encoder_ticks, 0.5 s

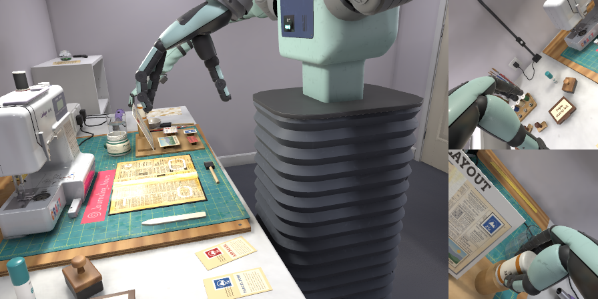R joints 46 81 -77 77 94 -18 14, 492 -520 110, 1 -1 -100, 100 1 1, 25, tips 13 17 105, 18 55 106, 4 56 105. L joints -11 101 14 124 92 -62 60, 402 390 330, 0 0 -100, -100 0 0, 81, tips 13 10 103, 18 -89 104, 3 -89 105. Torso joints 312. Base. Camera 446 818 416, -19 -92 -35, -97 22 -4
2571,2975,1171,2922,3116,1838,2209,25,13,17,105,18,55,106,4,56,105,1920,3201,2203,3464,3091,1338,2726,81,13,10,103,18,-89,104,3,-89,105,312,0,0,2048

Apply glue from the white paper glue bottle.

2571,2975,1171,2922,3116,1837,2208,30,14,15,105,18,58,106,4,59,105,1920,3201,2203,3464,3091,1338,2726,81,13,10,103,18,-89,104,3,-89,105,312,0,0,2048
